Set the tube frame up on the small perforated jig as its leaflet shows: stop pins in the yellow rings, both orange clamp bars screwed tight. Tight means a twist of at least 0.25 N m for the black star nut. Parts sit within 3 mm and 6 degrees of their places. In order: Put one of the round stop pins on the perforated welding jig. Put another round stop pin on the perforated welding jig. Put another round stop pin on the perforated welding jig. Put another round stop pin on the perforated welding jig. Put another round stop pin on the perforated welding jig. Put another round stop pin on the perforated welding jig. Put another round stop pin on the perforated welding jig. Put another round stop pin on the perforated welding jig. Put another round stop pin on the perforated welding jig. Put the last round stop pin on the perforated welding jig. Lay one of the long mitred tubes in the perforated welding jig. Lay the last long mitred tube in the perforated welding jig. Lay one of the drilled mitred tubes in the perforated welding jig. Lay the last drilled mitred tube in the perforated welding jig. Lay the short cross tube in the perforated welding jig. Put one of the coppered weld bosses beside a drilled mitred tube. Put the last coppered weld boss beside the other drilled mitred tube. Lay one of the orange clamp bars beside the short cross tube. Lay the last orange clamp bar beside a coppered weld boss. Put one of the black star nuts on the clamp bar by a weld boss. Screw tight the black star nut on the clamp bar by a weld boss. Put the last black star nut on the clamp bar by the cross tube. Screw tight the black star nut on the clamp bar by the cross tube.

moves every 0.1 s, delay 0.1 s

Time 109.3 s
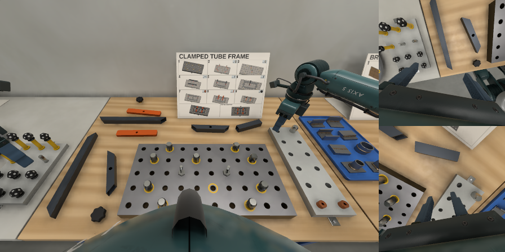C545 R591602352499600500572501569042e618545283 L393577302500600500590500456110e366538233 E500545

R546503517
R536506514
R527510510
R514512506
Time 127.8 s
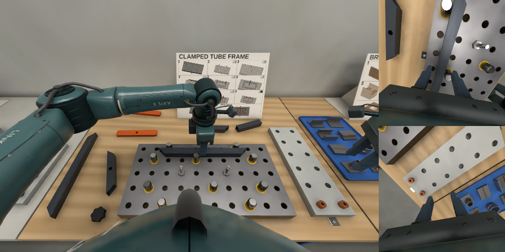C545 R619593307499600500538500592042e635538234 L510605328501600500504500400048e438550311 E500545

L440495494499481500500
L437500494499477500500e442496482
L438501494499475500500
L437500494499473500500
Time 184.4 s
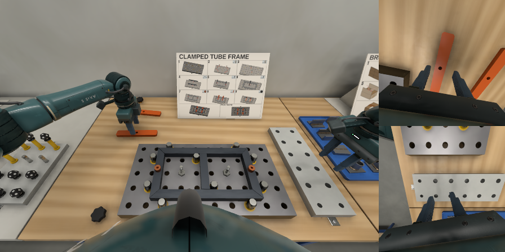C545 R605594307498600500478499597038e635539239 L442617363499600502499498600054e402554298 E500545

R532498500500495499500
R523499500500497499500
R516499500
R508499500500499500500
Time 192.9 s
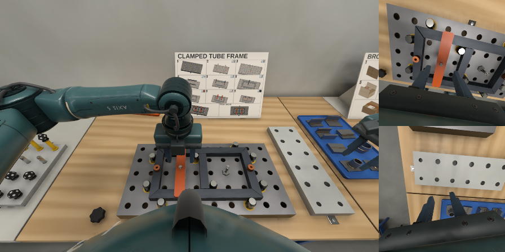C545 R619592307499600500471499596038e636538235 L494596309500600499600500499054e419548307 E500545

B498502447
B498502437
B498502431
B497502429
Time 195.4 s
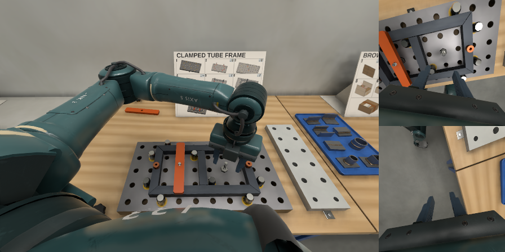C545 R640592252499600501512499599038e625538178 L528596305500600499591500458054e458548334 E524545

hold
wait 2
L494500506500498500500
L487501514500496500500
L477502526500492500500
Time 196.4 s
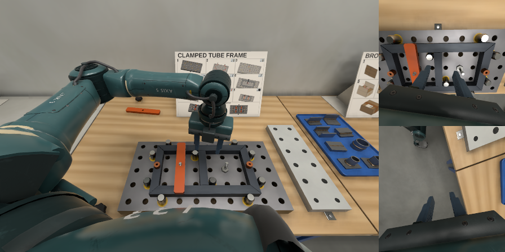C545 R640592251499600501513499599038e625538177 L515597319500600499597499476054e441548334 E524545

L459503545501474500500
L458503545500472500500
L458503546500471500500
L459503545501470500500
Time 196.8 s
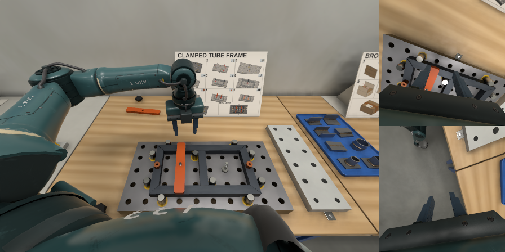C545 R640592251499600501513499599038e625538177 L495598341501600499598499519054e422548329 E524545

L459503545501470500500
L459503545501470500500
L459503545501470501500e487495493
L460503545501470501500
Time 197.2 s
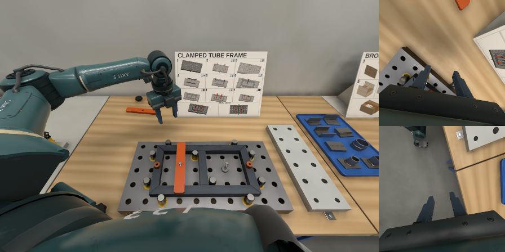C545 R640592251499600501513499599038e625538177 L478600361502600500580499560054e412547324 E524545

L460502546501470500500
L459503545501472500500
L459503545501474501500
L459503545501476501500
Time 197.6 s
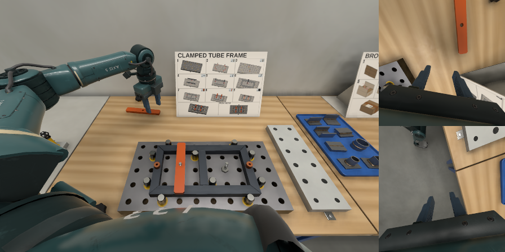C545 R640592251499600501513499599038e625538177 L460601380501600501547498588054e409546323 E524545

L461505544501478500500
L465512539501482500500
L471520532501486501500
L482526521501491501500
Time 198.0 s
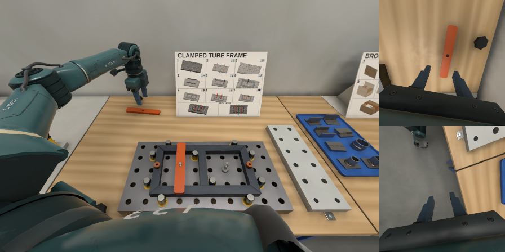C545 R640592251499600501513499599038e625538178 L444605398500600502518498598054e415547326 E524545

L492528511501496501500
L498524505
L500516501
L501508500500500500500
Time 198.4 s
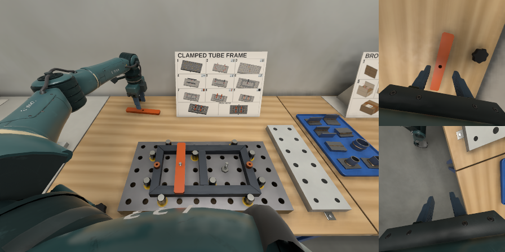C545 R640592251499600501513499599038e625538177 L440614402499600502512498599054e421551329 E524545

hold
hold
L500500500
hold
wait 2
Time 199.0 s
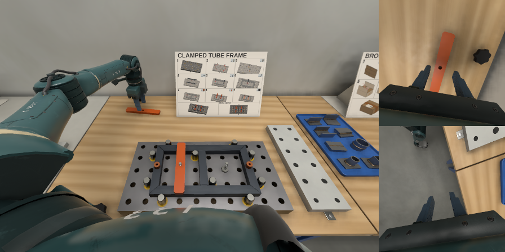C545 R640592251499600501513499599038e625538178 L440617402499600502512498599054e422552329 E524545

L501506499500501499500
L501512497
L501515497499501499500
L501515499
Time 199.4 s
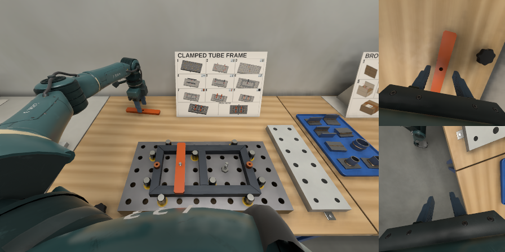C545 R640592251499600501513499599038e625538178 L440620401500600502513498599054e422553328 E524545

L501513500
L500509500
L499505500
hold
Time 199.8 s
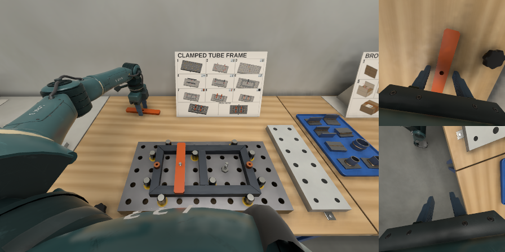C545 R640592251499600501513499599038e625538178 L441625401501600501514499599054e423555329 E524545

hold
L500500500500500500460
L500500500500500500460
L500500500500500500460
L500500500500500500460
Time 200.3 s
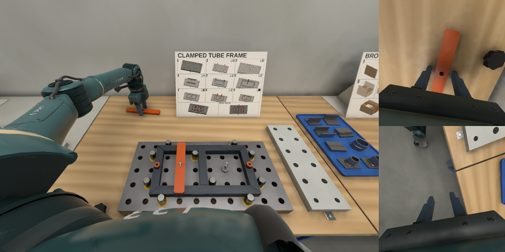C545 R640592251499600501513499599038e625538178 L441625401501600501514499599043e424556329 E524545

L500499500500500500466
hold
hold
hold
hold
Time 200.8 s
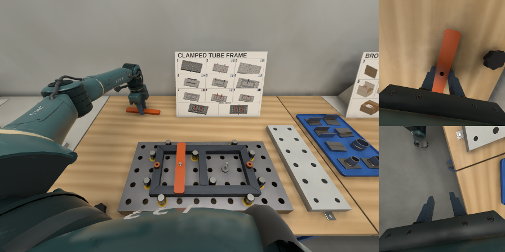C545 R640592251499600501513499599038e625538177 L441625401501600501514499599030e424556329 E524545

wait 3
L500489500
L500478500
L502462498
L508451493500502500500
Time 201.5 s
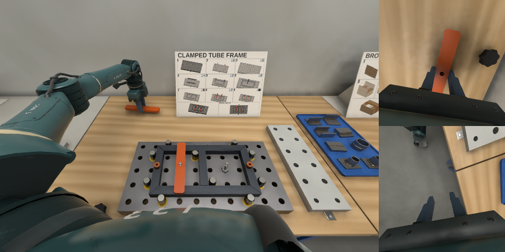C545 R640592251499600501513499599038e625538177 L441621401501600501513499599030e422554328 E524545

L519452482500507500500
L531462471500512500500
L539478462500515500500e483491493
L544491457499517500500e488494494
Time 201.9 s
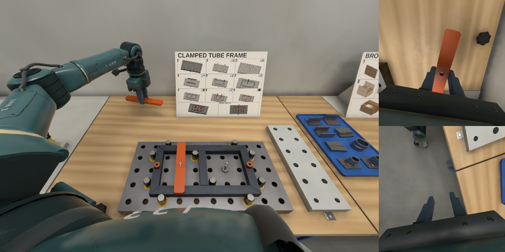C545 R640592251499600501513499599038e625538177 L450602392500600502526498597030e414547326 E524545

L545499455499520500500
L546499455499522500500
L546499455499523500500
L547499455499524500500
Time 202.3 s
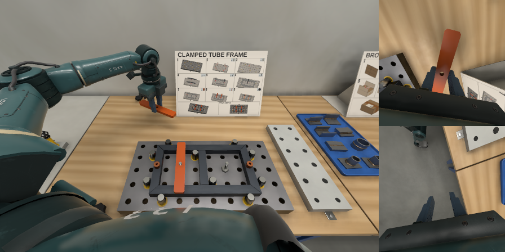C545 R640592251499600501513500599038e625538177 L466600375500600501549499587030e411545324 E524545

L547499455499525500500
L547498455499526500500
L546498455500525500500
L546499456500524500500
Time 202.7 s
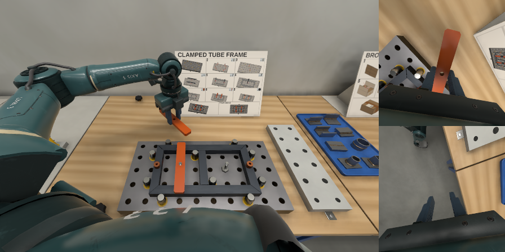C545 R640592251499600501513499599038e625538177 L488600354500600501580500560030e417547327 E524545

L546499456500524500500
L546498455499523500500e538501512
L545498455499521500500e541501510
L545498456500520499500e544502508
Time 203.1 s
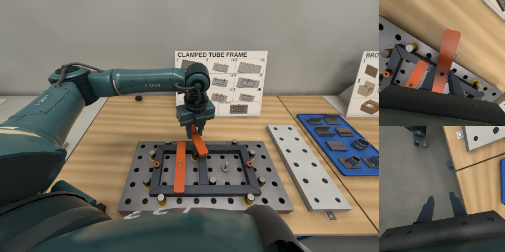C545 R640592251499600501513499599038e625538177 L508600335499600501596500529030e431548332 E524545

L542499459500517499500e546503505
L538499462500514500500e543501503
L532498469500510500500
L525499475500507500500
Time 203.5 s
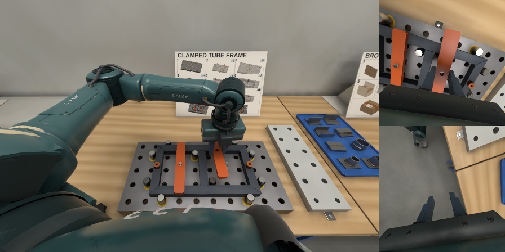C545 R640592251499600501513499599038e625538177 L525601318500600501600500506030e449550334 E524545

L515503486500504500500
L507507493
L502505498
hold
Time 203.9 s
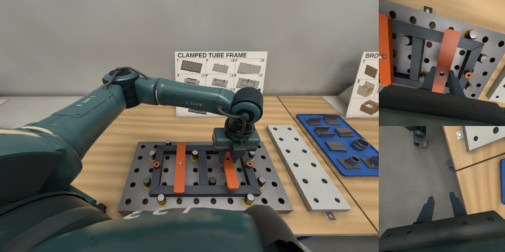C545 R640592251499600501513499599038e625538177 L531603312500600501600500501030e459551334 E524545

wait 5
L500499500
hold
hold
hold
L500500499499501499500
L501502498
L501504498
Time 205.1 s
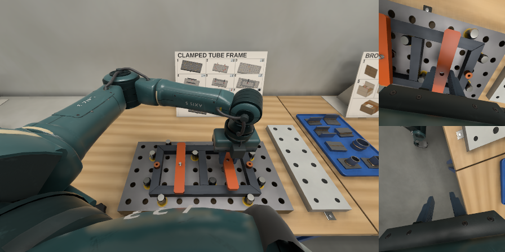C545 R640592251499600501513499599038e625538177 L531604313500600501600500500030e458552334 E524545

L500504499
L500505500
L500507500
L500509499
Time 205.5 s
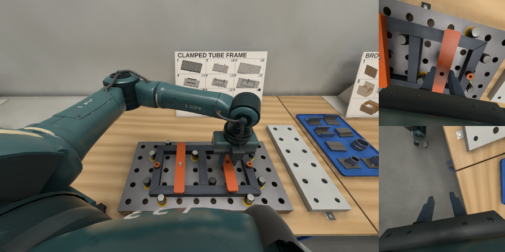C545 R640592251499600501513499599038e625538177 L531606312501600500600499500030e458553334 E524545

L500510499
L500506500
hold
hold
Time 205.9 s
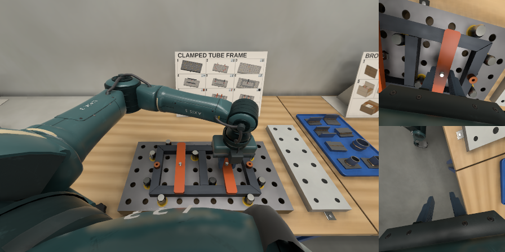C545 R640592251499600501513499599038e625538178 L531610312501600500600499500030e459555333 E524545

L500503500499500500524
hold
hold
hold
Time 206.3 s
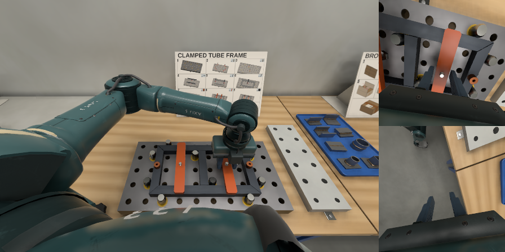C545 R640592251499600501513499599038e625538178 L531610312501600500600499500043e458555333 E524545

hold
hold
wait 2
L500491500
L500482500
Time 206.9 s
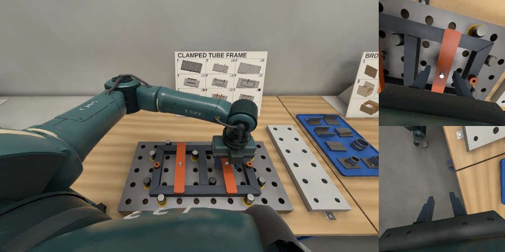C545 R640592251499600501513499599038e625538178 L531610312501600499600499500054e458555333 E524545

L500474500
L500471500
L500476500
L500483500
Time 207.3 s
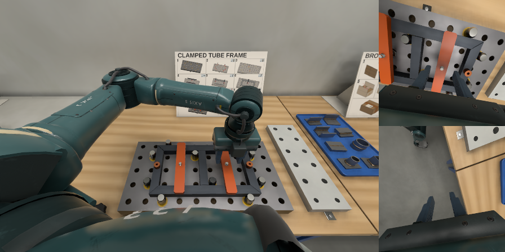C545 R640592251499600501513499599038e625538178 L531600312501600499600499500054e459551334 E524545

L500491499
hold
L500500500
hold
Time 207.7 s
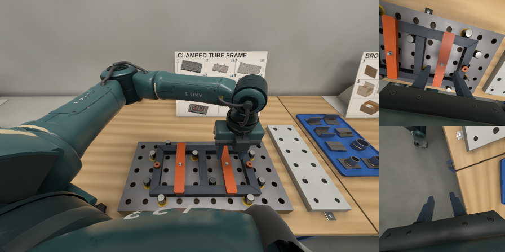C545 R640592251499600501513499599038e625538178 L531596312501600499600499500054e459548334 E524545

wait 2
B500500502
B500501507
B500502514
B499503522
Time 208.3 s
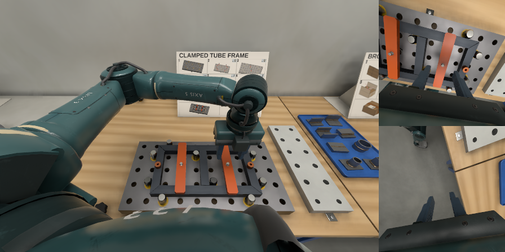C545 R640592251499600501513499599038e625538177 L531596312500600499600500500054e459548335 E524545

B499503529
B499504536
B499505542
B498506549
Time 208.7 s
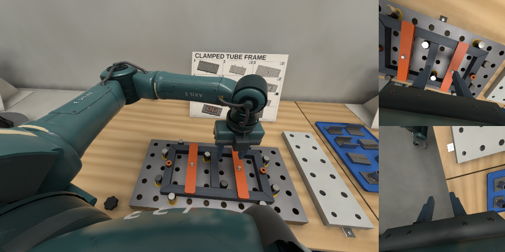C545 R640592251499600501513499599038e625538178 L531596312501600499600499500054e459548334 E524545

B498507555
B498507561
B498508565
B497508571
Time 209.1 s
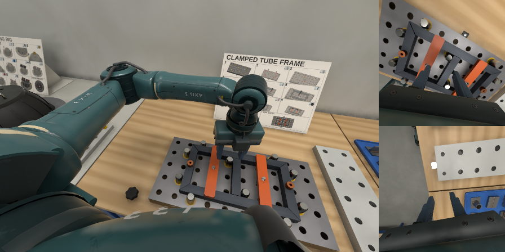C545 R640592251499600501513499599038e625538178 L531596312501600499600499500054e459548334 E524545

B497509574
B497509578
B497510581
B497510583
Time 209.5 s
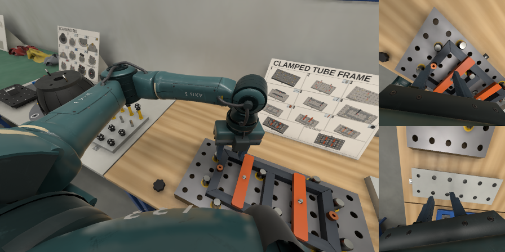C545 R640592251499600501513499599038e625538178 L531596312501600499600499500054e459548334 E524545

B497510584
B497510585
B497510585
B497510584
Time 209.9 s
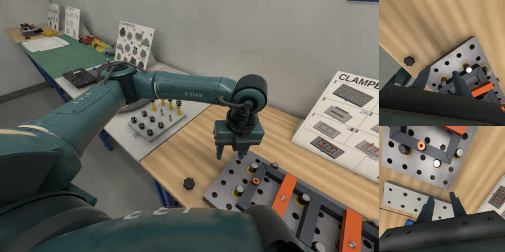C545 R640592251499600501513500599038e624538174 L531596312501600499600499500054e463548335 E524545

B497510584
B497509583
B497509579
B497509576
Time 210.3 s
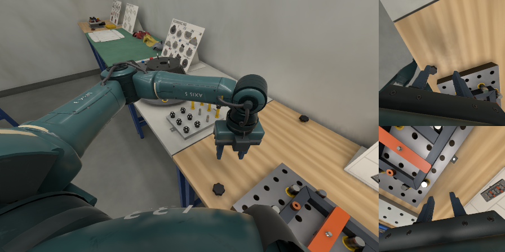C545 R640592251499600501513500599038e625538177 L531596312501600499600499500054e459548334 E524545

B497509572
B497508569
B498507564
B498507558
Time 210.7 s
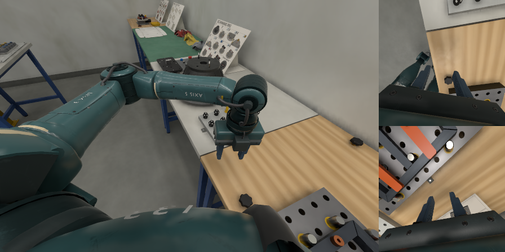C545 R640592251499600501513500599038e625538177 L531596312501600499600499500054e459548334 E524545

B498506552
B499506547
B499505540
B499504532
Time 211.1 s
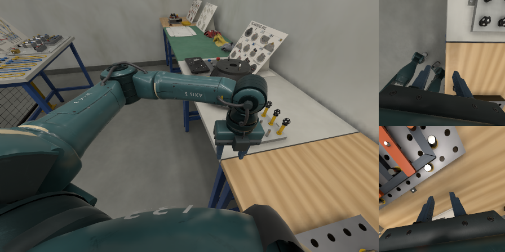C545 R640592251499600501513500599038e625538178 L531596312501600499600499500054e459548334 E524545

B499503525
B499502519
B500501511
B500500506
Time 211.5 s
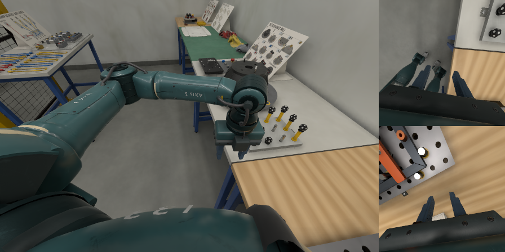C545 R640592251499600501513500599038e625538178 L531596312501600499600499500054e459548334 E524545

B502499509
B503498521
B506496536
B508495549
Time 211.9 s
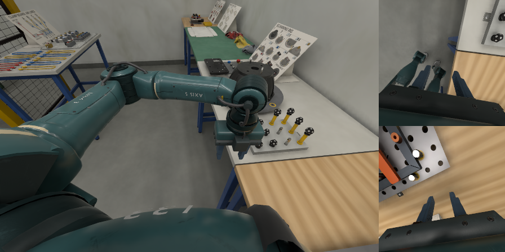C545 R640592251499600501513499599038e624538176 L531596312501600500600499500054e460548335 E524545

B509494559
B510493566
B511492572
B512492575
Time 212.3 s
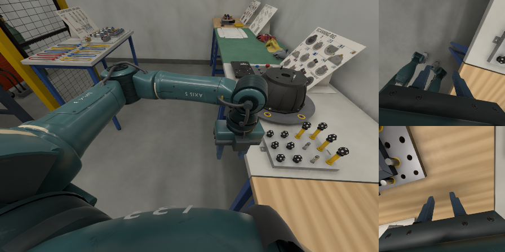C545 R640592251499600501513499599038e625538178 L531596312501600500600499500054e459548334 E524545

B512492576
B512493572
B511493567
B509494560
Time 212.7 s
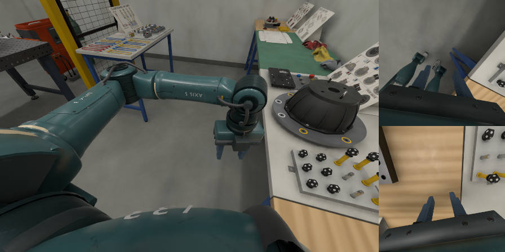C545 R640592251499600501513500599038e624538174 L531596312501600499600499500054e461548335 E524545

B507495550
B506496538
B504497525
hold
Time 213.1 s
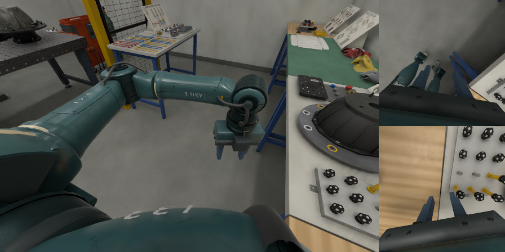C545 R640592251499600501513500599038e625538176 L531596312501600499600499500054e460548334 E524545

hold
hold
hold
hold
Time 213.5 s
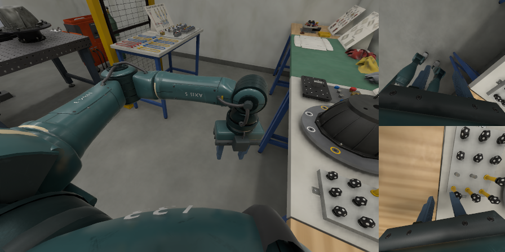C545 R640592251499600501513499599038e625538178 L531596312501600499600499500054e459548334 E524545

E496500
E480500
E454500
E424500
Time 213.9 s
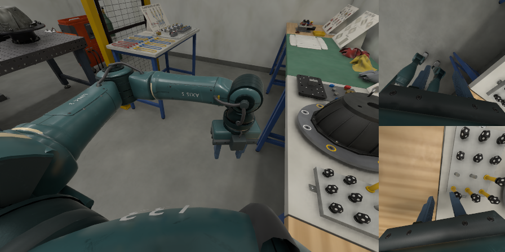C545 R639592257499600501509499600038e627538183 L527596313501600499600499504054e455548333 E522545

E394500
E369500
E350500
E338500
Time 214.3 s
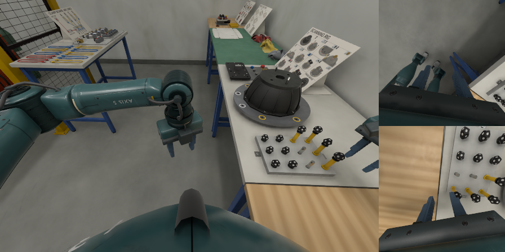C545 R613592315499600500464499593038e635538243 L488596316501600500588499547054e414548302 E496545

E333500
E336500
E346500
E364500
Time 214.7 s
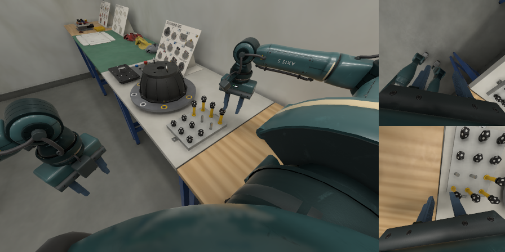C545 R531592367499600499412499548038e594538327 L434596287501600500536499593054e388548228 E456545

E387500
E416500
E448500
hold
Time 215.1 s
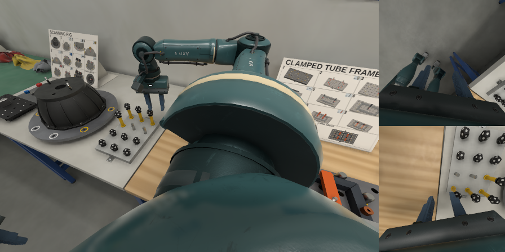C545 R464592366499600499400499502038e539538359 L415596251500600501489499599054e401548177 E428545

hold
hold
hold
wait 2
R507502506500501500522 L499500491500498500500
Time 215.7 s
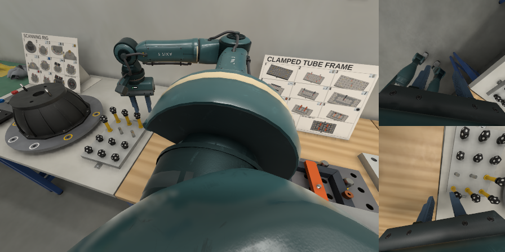C545 R456592363499600499400499496038e531538361 L414596246500600501484499599054e404548171 E425545

R515504514500502500500 L497499480500495500500
R525507524500504500500 L494498464500490500500
R534510532500506500500 L493498452500485500500
R541511538500508500500 L491498443500479500500
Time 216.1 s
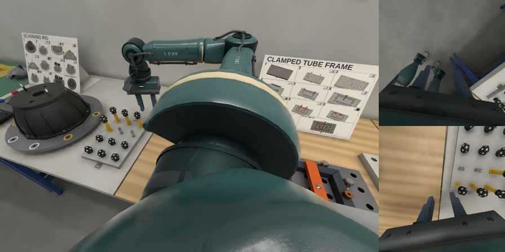C545 R460594367499600499400499498038e536537359 L413595240500600501479499598054e405548162 E425545

R543512541500510500500 L491498439500475500500
R544512543501512500500e522499489 L490498438500473500500
R545513543501513499500 L490498437499471500500
R545513543501513500500 L490498437499469500500
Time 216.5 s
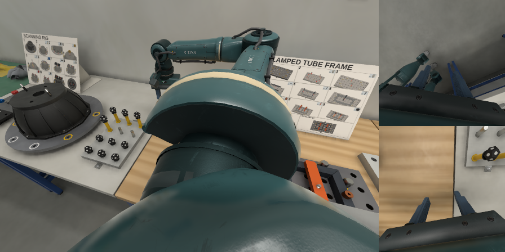C545 R480599386499600499401499514060e547535354 L409595212500600502444498583054e414547137 E425545

R545513543500513500500 L490498437499469500500
R545512543500513500500 L490498437499470500500
R544513543501513499500 L490498439500472500500
R544513543501512499500e494505504 L491497442500475500500
